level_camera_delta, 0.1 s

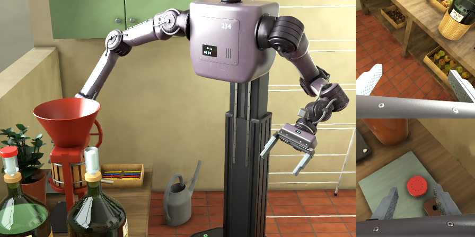R -508 856 1765, -31 77 -56, -87 1 50, 59. L 302 643 1311, -63 62 -47, -68 -15 72, 110. Base. Camera 940, 0 35 94, 100 1 0

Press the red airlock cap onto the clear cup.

R497500500500500500500 L500500500 B500500500
